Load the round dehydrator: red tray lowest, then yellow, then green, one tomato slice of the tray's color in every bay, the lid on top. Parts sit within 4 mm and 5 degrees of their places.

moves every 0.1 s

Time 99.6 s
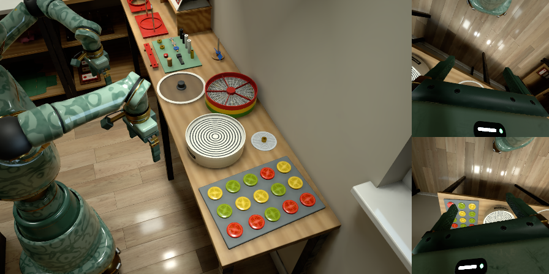C549 R455700409499600500435500576110e398638365 L399722512500600500435500576110e342663556

hold
B501499500
B503498498
R500500500 B505496496
B508494494
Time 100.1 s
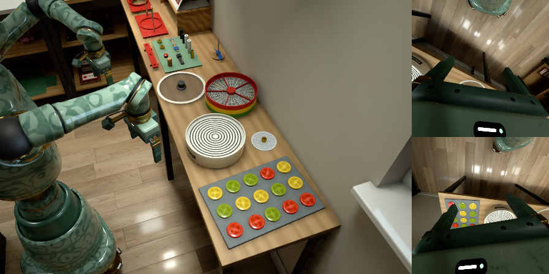C549 R456700409499600500436500576110e399638365 L401722511500600500436500576110e343663556

B510492493
B513490491
B516488489
B518486487
B520484486
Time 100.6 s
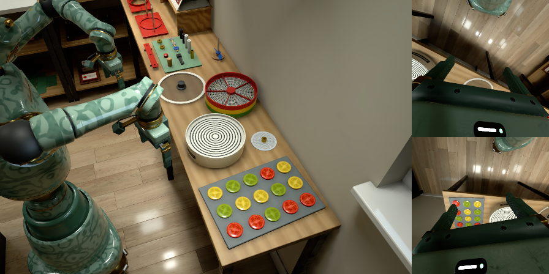C549 R464700404499600500439500579110e405638363 L413722509500600500439500579110e356663555

B522483484
B524481483
B526480482
B527478481
B528478480
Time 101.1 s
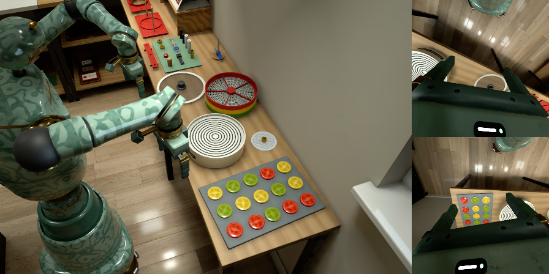C549 R478700395499600500444500583110e415638358 L434723503500600500444500583110e379663553

B529477479
L499499500 B531476478
B531475478
B531475478
B531475478
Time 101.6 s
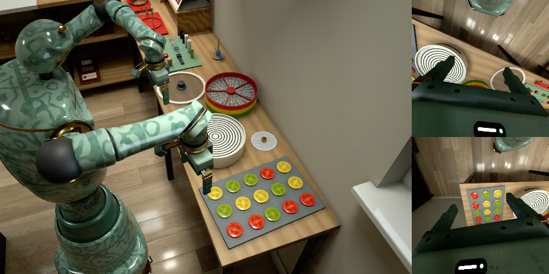C549 R494700383499600500450500587110e428638351 L458722494500600500451500587110e407663548

B532475477
B532475477
B531476478
B530476479
B529477480
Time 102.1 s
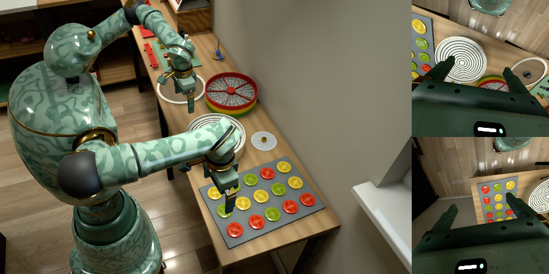C549 R508700369499600500458500591110e441638343 L482722483500600500458500591110e436663541

B528478480
B526479481
B524481482
B523482484
L498499500 B521483485
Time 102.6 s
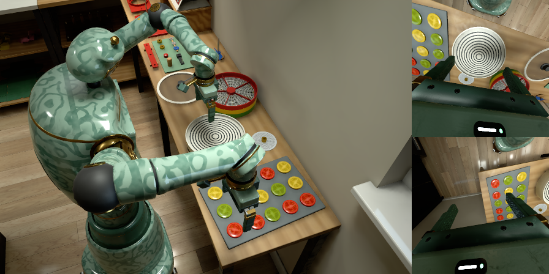C549 R519700357499600500464500593110e450638335 L500722473500600500464500593110e459663534

B519485487
B517487488
B515489490
B512491491
B509493493
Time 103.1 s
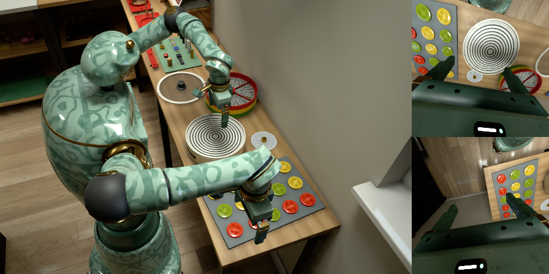C549 R526700350499600500467500594110e456638330 L511722466500600500467500594110e473663528

B507495495
B504497498
hold
hold
hold
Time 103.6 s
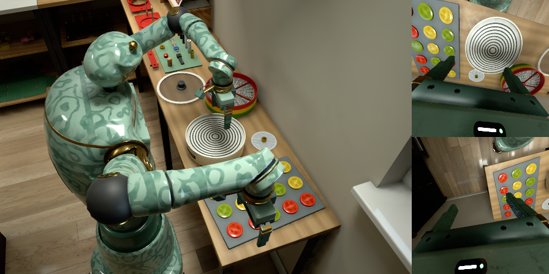C549 R527700349499600500468500595110e458638329 L513722465500600500468500595110e476663527

hold
hold
R500501500 L500501500
R500506500e501505502 L500506500e501503500
R500515501e502513503 L500515500e502510500
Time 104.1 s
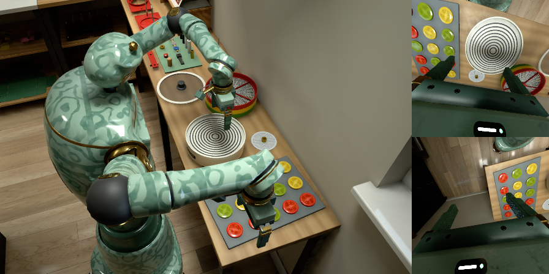C549 R527702349499600500468500595110e458638329 L513724465501600500468500595110e476664527

R501523501e502521502 L501524501500500501500e504517502
R501527500e502525500 L501528501e505520502
R500526499e502525499 L500526500e505520503
R499521499500500500500e501524500 L498521500e505519503
R498517500e499523501 L498517500e504517503
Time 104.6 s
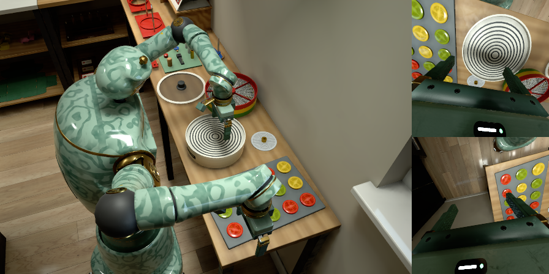C549 R527715349499600500468499595110e458651329 L513737465500600500468500595110e478674528

R498512500e497520503 L499511500500500499500e503513502
R498504500 L499504500e500504501
hold
hold
hold
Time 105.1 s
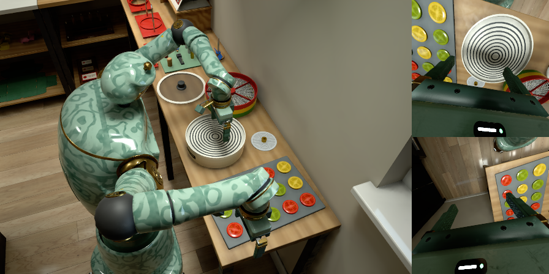C549 R526716349499600500468500595110e457655330 L512739465501600500468500595110e479676528

hold
R499510505500499500460e503509491 L502502510500497500460
R498519511500497500460e507517485 L503504521500493500460
R498531518500495500460e512519484 L506507535500489500460
R499539523500494500488e517517488 L508510545500486500484
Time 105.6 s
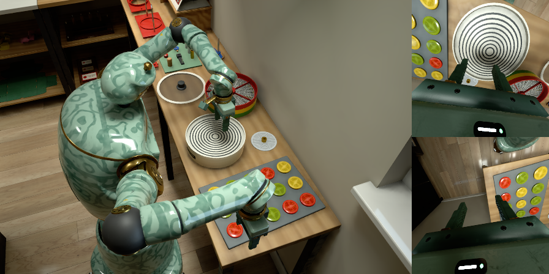C549 R526726354499600500463500593062e460661326 L515741475500600500457500590053e477677534

R498545527500493499500e521518489 L510511552500484500500
R497548528500493499500 L510512555500483500500
R497549528500492500500 L510512556500483500500
R497549529500492500500 L510512556501483500500
R498549529501492500500e537527496 L510511556501483500500
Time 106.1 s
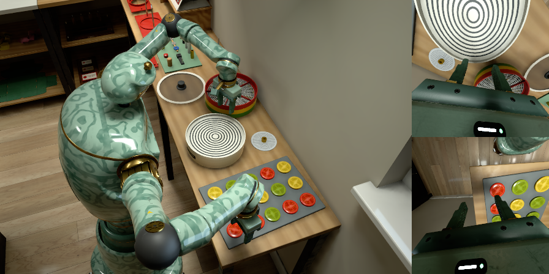C549 R525751369499600499451500587062e475670322 L520748504500600500432500573054e467682551

R498548529501493499500e538531498 L509511555500483500500
R498545527501493499500 L510511555500483500500
R498541525501493500500 L510512555500483500500
R499531519500495500500 L510512555501483500500
R498522513500497499500 L510511555501483500500
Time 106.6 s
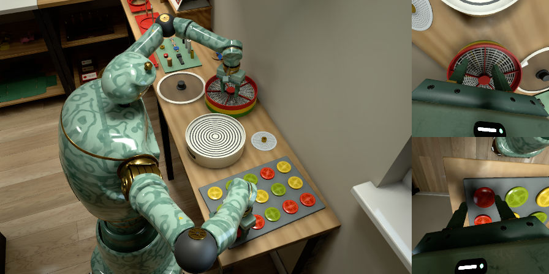C549 R524772381499600499442500581062e494682324 L525754533500600500413500549054e460688560

R499511507501498499500 L509510552500484500500
L508510546500486500500
L506507535501489500500
L504505524501492500500
L502502512
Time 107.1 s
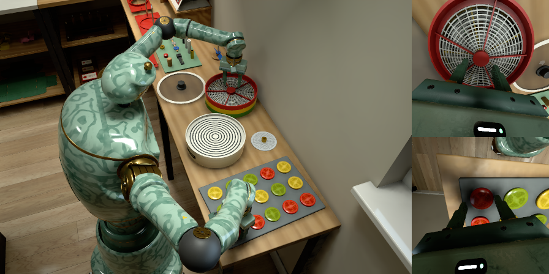C549 R524774382500600500441500580062e496684325 L528759552499600500405499530054e458692563

hold
hold
L500499499
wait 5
L499499499
hold
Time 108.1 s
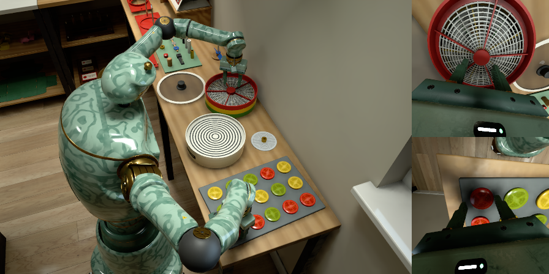C549 R524774382500600500441500581062e496684325 L529758552499600500405499530054e458692563

hold
hold
L499509500
L498519500500501499500
L498523501
L499519501
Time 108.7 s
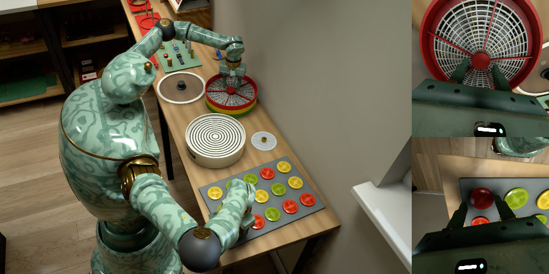C549 R524774382500600500441500581062e496684325 L528765552500600500405500531054e458695564

L500512500
L500505500
hold
hold
L499500500500500500472
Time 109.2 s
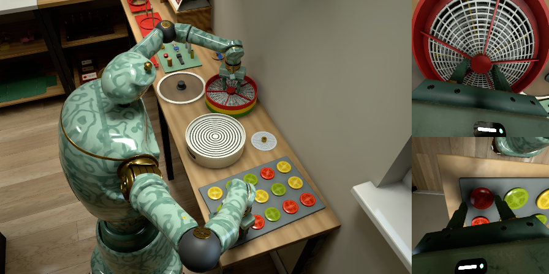C549 R524774382500600500441500581062e496684325 L528768552500600500405500531054e458697564

hold
hold
L500499500
hold
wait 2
L499491499
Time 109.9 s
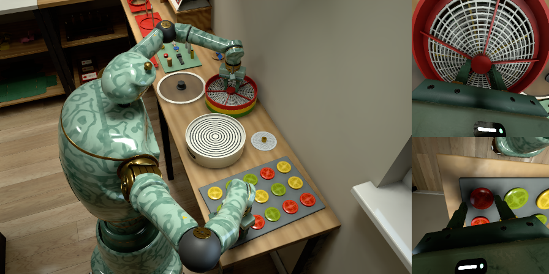C549 R524774382500600500441500581062e496684325 L528768552500600500405500531040e458697564

L498483496
L495475485
L492473473
L489474462
L487479455
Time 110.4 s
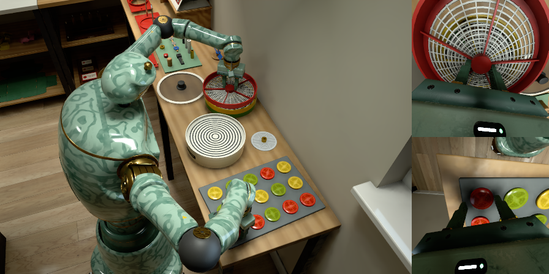C549 R524774382500600500441500581062e496683325 L525757542501600500405500531040e457691563

L487486451500499501500
L486492449
L486498448
L486501449
L486503449
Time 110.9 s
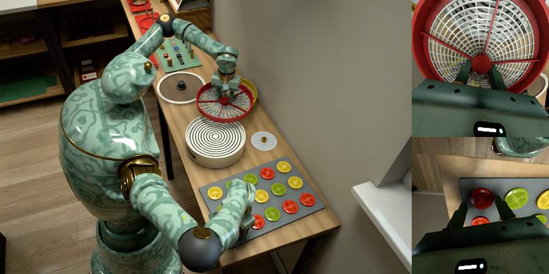C549 R524774382500600500441500581062e496683325 L519753516500600501405500530040e461688559

L486503448
L486503448
L486502449
L486503453
L488502458
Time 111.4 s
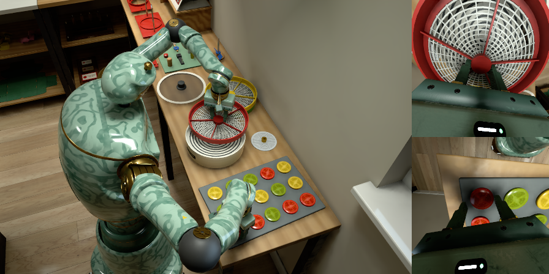C549 R524774382500600500441500581062e496683325 L511755490500600500405500530040e471688549

L491501468
L494501479500499500500
L497501490
L499500496
hold
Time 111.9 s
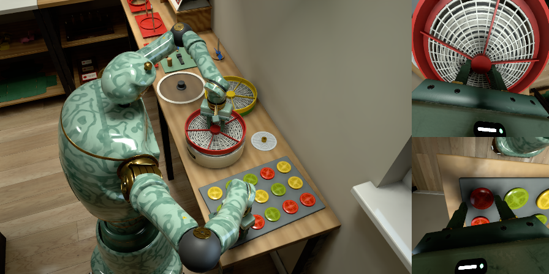C549 R524774382500600500441500581062e496683325 L509756480500600500404500529040e476688543

hold
hold
R499504502 L500504500500501500500
R498508503 L501509499
R498510502 L501511499
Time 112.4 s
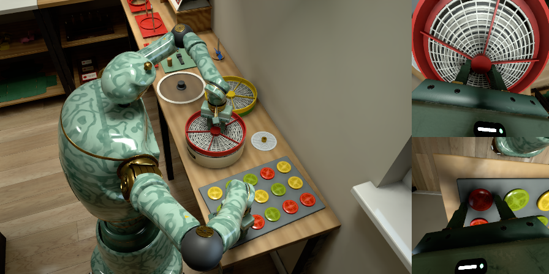C549 R524776383500600500441500581062e497684326 L509758480500600500405500530040e476689543

R499508501 L500509500
R499505500 L499506500
R499502500
hold
R500500500
R500500500499500500491 L499500500500500501514
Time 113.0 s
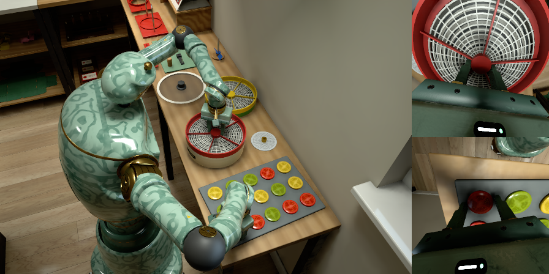C549 R524778383500600500441500581062e498685327 L509761480500600500405500530040e477691543

hold
R499500500500500500500
hold
hold
hold
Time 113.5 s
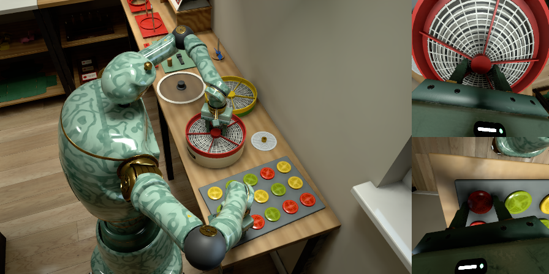C549 R524778383500600500441500581054e499685327 L509761480500600500405500530054e477691543

R499491501 L500490500
R498483505e496492500 L500481502
R494477517e502483509 L501477509500501499500
R489476530 L504480519500502499500
R486477542 L508487533500503500500
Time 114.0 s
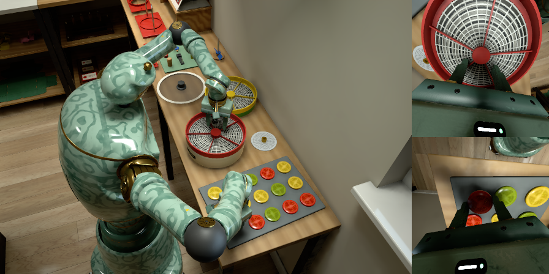C549 R522770389500600500441500581053e500678331 L510753484500600500405500531054e474686545

R484479548 L511494544500503500500
R482481550e519472548 L512498550500504500500
R480482550e519484543 L512499552500504500500
R479482550e520495538 L512503552500504500500
R479482549501499501500e519500536 L512507551500504500500
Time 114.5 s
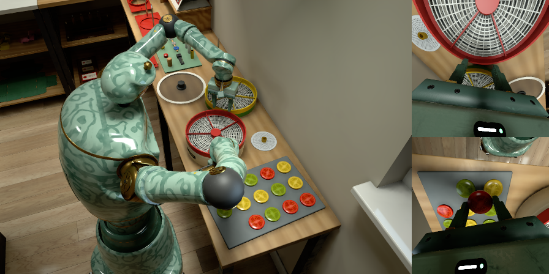C549 R513760415501600499441501581053e510665355 L517752509500600500407500538054e463686557

R479482550e519503538 L512511550500504500500
R481482548e520510536 L512512548501504500500
R485487537e521520526 L509510536
R490493524e521528514 L506507523501502500500
R493496517e523538508 L504505515
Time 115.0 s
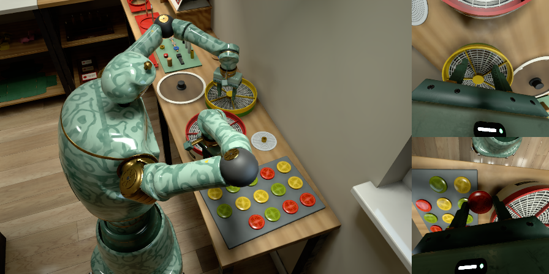C549 R505753435500600499440501580053e520672370 L522757530499600500410499543054e458690562

R492496516500499501500e529560511 L504505514500501499500
R495496514501500501500e527572510 L504506515500501499500
R500498508e515549505 L504505515500501500500
R501499502e504517501 L502502510500501500500
Re501504500 L499501504
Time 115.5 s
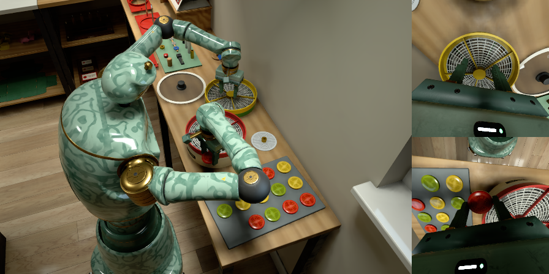C549 R503751440499600500440500580053e530695374 L524760537500600500411500545054e457692563

hold
hold
R503496491e496492490
R507492481500500499500e492485476
R513487469e485478461
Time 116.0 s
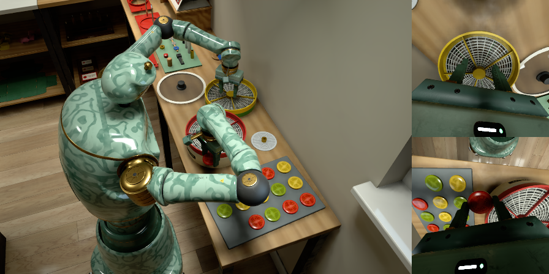C549 R505750437500600500440500580053e528692369 L524760537500600500411500545054e457692563

R517484461e477476453
R518482457e471476448
R518483457e469483451
R516484463
R511488471
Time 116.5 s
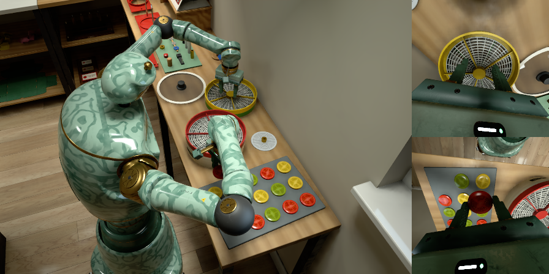C549 R513742417500600501440499580053e515683344 L524760537500600500411500545054e457692563

R507493483
R503497494
hold
hold
hold
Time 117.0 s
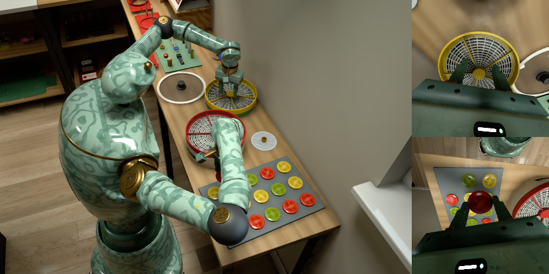C549 R515740412500600500440500580053e512684340 L524760537500600500411500545054e457692563

R500499499
R501499498
R502498495500501500500
R504498492500503500500e493498492
R505497490500503499500e491496491
